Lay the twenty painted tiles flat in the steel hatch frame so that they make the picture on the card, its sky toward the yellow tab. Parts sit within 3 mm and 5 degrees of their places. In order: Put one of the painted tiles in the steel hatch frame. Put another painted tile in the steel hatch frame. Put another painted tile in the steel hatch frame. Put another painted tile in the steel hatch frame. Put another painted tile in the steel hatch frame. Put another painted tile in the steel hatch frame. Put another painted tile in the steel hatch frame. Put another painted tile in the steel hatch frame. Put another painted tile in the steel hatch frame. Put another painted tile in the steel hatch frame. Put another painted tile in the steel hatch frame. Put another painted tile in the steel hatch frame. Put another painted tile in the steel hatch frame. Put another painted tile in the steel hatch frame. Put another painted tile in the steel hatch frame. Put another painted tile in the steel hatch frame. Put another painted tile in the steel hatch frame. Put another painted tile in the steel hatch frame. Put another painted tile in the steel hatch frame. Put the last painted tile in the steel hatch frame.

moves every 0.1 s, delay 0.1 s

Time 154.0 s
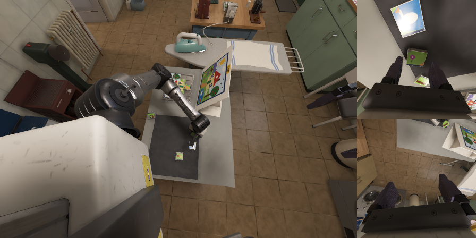C568 R583558269500600500474500597094e572522189 L533692302500600500418500557060e478623358 E575569

L500502500
hold
hold
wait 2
L500507500501500500500
L500513500
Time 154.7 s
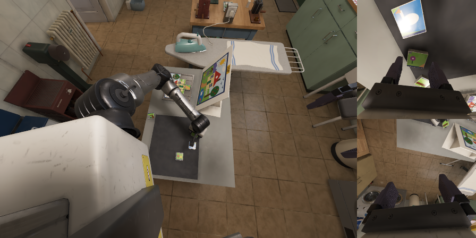C568 R583558269500600500474500597094e572522189 L533693302500600499418500557060e478623357 E575569

L499515499
L499512500
L500509500
L500506500
hold
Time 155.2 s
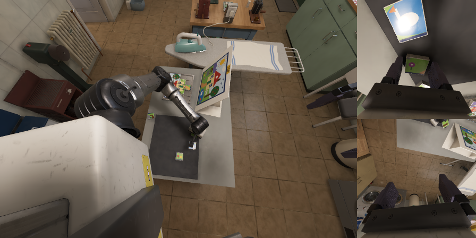C568 R583558269500600500474500597094e572522189 L533699301500600500418500557060e478626355 E575569

L500500500
hold
hold
L500500500501500500476
hold
L500500500500500500500
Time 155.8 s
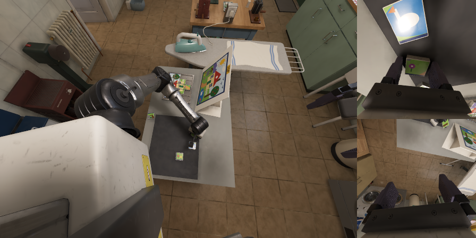C568 R583558269500600500474500597094e572522189 L532699301500600501418500557059e478626355 E575569

hold
hold
hold
L500499501
L500492504500501500500
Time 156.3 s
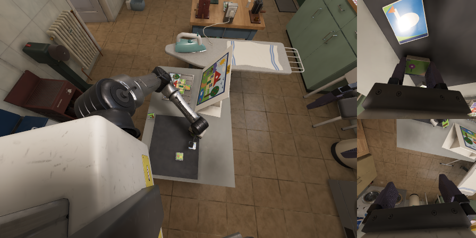C568 R583558269500600500474500597094e572522189 L532699302500600500418500557045e478626355 E575569

L499484510500503500500
L497480524501509501500
L494482539502515502500
L493487552502520502500
L492491558502523502500
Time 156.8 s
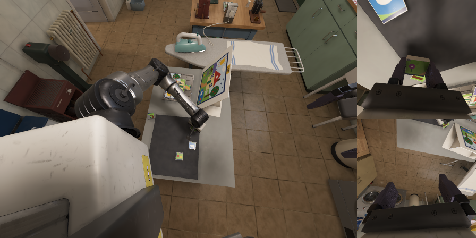C568 R583558269500600500474500597094e572522189 L531691313499600502427498569045e475618361 E575569

L491495561503524502500
L491498561503523502500e484469518
L491500562503523502500e485471515
L492500562503524501500e485474512
L491500562504524501500e485477510
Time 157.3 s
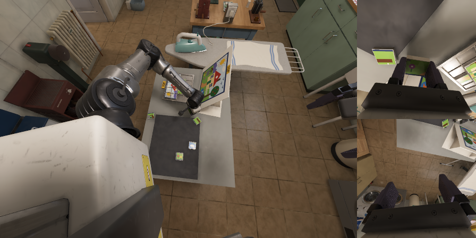C568 R583558269500600500474500597094e572522189 L526690344497600507461492592045e466602372 E575569

L491501562504524501500
L492501562504524501500
L492502560503524500500
L493504551503520500500
L494505539503516500500
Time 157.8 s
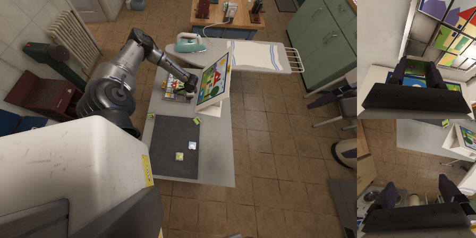C568 R583558269500600500474500597094e572522189 L522691378501599514505486599045e459592376 E575569

L498506523502510500500
L499505511501505500500
L500504503
L500503501
L500502500
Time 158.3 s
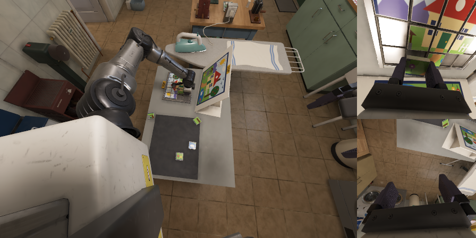C568 R583558269500600500474500597094e572522189 L521693384502599516515484598045e459593375 E575569

L500501500
hold
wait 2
L500504499
L500508498
L500510499
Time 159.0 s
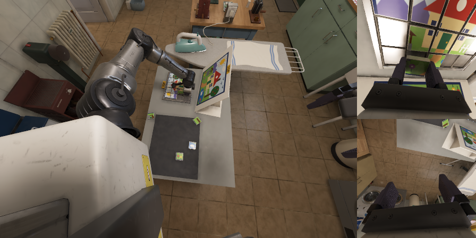C568 R583558269500600500474500597094e572522189 L521694384502599516514484598045e459593375 E575569

L500509500
L500507501
L500505501
L500503501
L500503500
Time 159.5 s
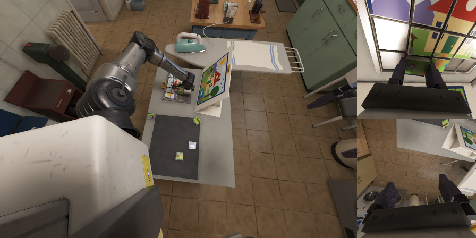C568 R583558269500600500474500597094e572522189 L521698385502599516514484598045e461596374 E575569

hold
hold
L501501500500500500515
hold
hold
hold
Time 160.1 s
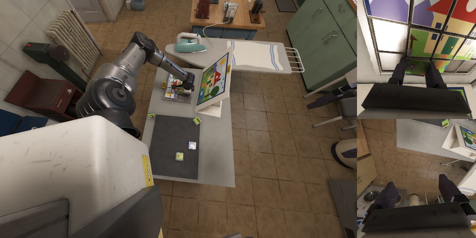C568 R583558269500600500474500597094e572522189 L521698385502599515515484598045e461596374 E575569

hold
hold
L500499499
L500491496500499500500
L500483489499496500500
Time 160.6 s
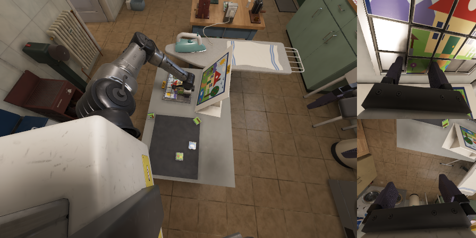C568 R583558269500600500474500597094e572522189 L521698384502599515514484598060e461596374 E575569

L501479475499489500500
L502481459498481500500
L503487444497475500500
L503492437497472500500e507507498
L503496434497470499500
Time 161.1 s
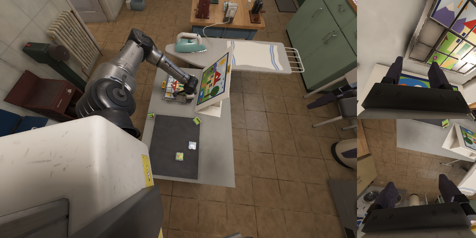C568 R583558269500600500474500597094e572522189 L522689362498599512481488597060e460595375 E575569

L503497434497470499500
L503499433497470499500
L504500433497470499500
L504501433497470498500
L504501434497470498500e517531482
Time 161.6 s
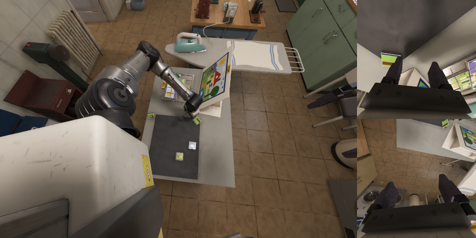C568 R583558269500600500474500597094e572522189 L524688331495600506438492578060e465604371 E575569

L503501434498470498500e518533479
L504501434498470498500e518536474
L504502433498470497500e517540469
L504503435498471497500
L503504445499475498500
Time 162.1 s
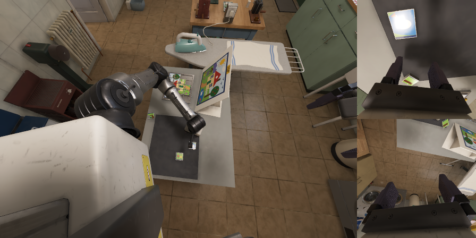C568 R583558269500600500474500597094e572522189 L526689298498600501407498536060e474622359 E575569

L502505458500481498500
L502505475500488499500
L501505488
L500504497500498500500
L500503499
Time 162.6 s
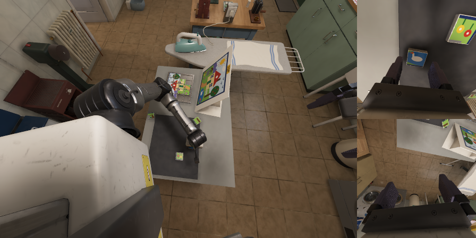C568 R583558269500600500474500597094e572522189 L527692282500600501401500512060e478635346 E575569

L500502499
L500501500
hold
hold
hold
L501507500
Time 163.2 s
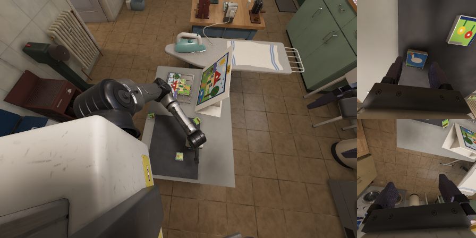C568 R583558269500600500474500597094e572522189 L527692282500600501401500512060e478635346 E575569

L501513501499501500500
L500515501
L500512501
L500508500
L500505499
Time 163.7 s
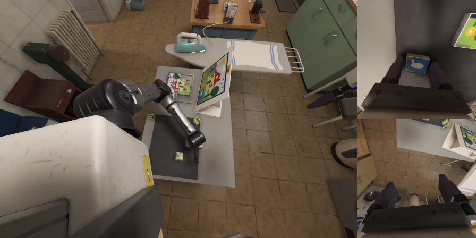C568 R583558269500600500474500597094e572522189 L527698282500600500401500513060e477636345 E575569

hold
hold
hold
L500500500500500500476
hold
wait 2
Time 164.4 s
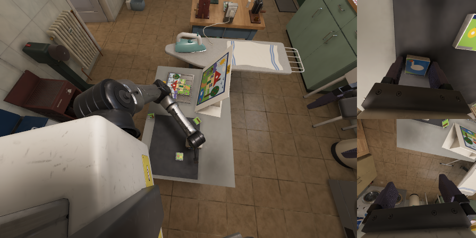C568 R583558269500600500474500597094e572522189 L527699282500600500401500513056e477636344 E575569

hold
hold
L499496503e501495505
L497488507500501500500
L493481519500505499500
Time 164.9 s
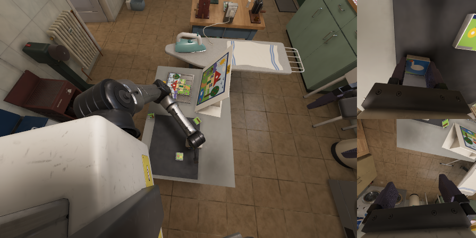C568 R583558269500600500474500597094e572522189 L526698283500600500401500513045e477635346 E575569

L488480534500512499500
L484484549500518498500
L483489558500521498500
L483493562499523498500e473450539
L484496564499523498500e474448534
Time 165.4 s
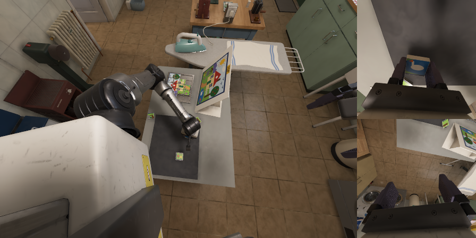C568 R583558269500600500474500597094e572522189 L520690304503600499408503539045e465616364 E575569

L487498566499523498500
L490499566499523499500
L493500566499523499500
L496499566498524498500
L498500566498524498500
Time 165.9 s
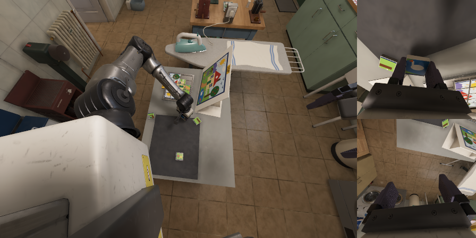C568 R583558269500600500474500597094e572522189 L514689337504600495431507572045e454595375 E575569

L500500567499524499500
L503500566499523499500
L506501566498523499500
L509501567498524499500
L511501566498524499500
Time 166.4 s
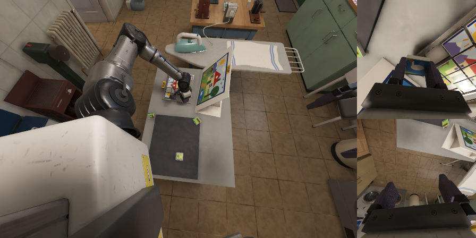C568 R583558269500600500474500597094e572522189 L515690372503599489466511593045e454589376 E575569

L514501564498524499500
L516503564498524500500
L517505557499522500500
L515506546499518500500
L510507531500513500500
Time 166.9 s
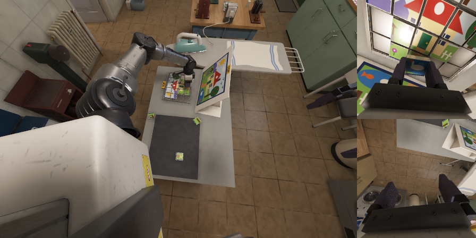C568 R583558269500600500474500597094e572522189 L522691401500599485502515599045e465598374 E575569

L506506517500508500500
L503505506
L501505501
hold
L500502499
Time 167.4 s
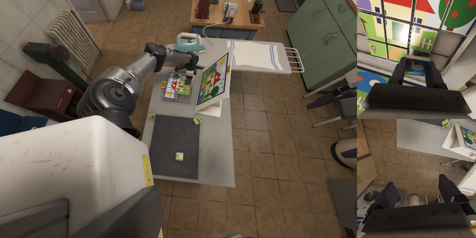C568 R583558269500600500474500597094e572522189 L524693410498599484514516598045e475604370 E575569

hold
hold
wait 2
L500504501500501501500
L501508501
L501510500
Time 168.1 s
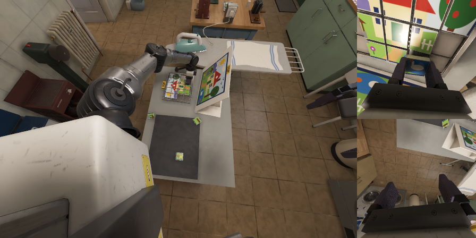C568 R583558269500600500474500597094e572522189 L524695410497599484515516598045e477606368 E575569

L501508499
L500507500
L500505500
L500504499
hold
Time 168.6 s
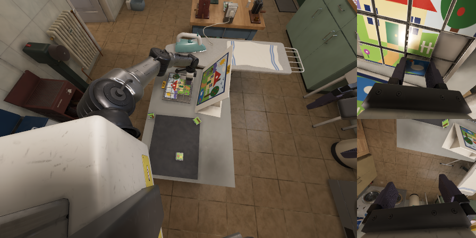C568 R583558269500600500474500597094e572522189 L525698410497599484515516598045e479608367 E575569

hold
hold
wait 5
L500503500500500501515
hold
hold
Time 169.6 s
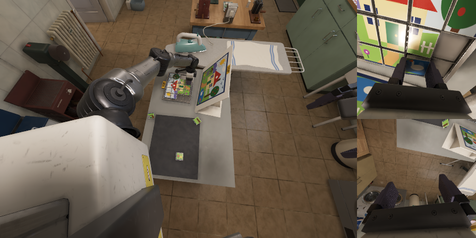C568 R583558269500600500474500597094e572522189 L525698410497599484515516598046e479608367 E575569

hold
L500501499500500500500
hold
L499497497
L497489493500499500500e482484512
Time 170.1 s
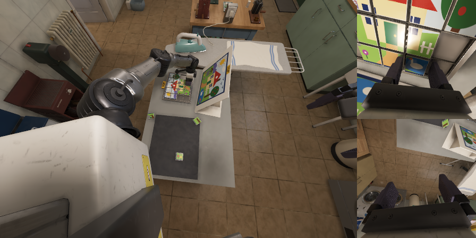C568 R583558269500600500474500597094e572522189 L525699409497599484515516598060e479608367 E575569

L494482486501497500500
L490480475502493500500
L487483461502490500500
L486488447502487500500
L488492439502485500500
